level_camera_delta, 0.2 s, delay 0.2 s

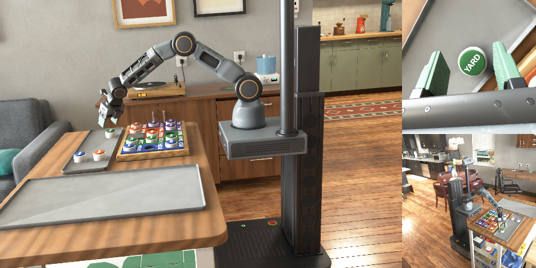R -446 416 1653, -41 85 34, 64 0 77, 58. Base. Camera 1291, -2 29 96, 100 7 0

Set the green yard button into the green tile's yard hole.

R500507500500500500500 B500500500
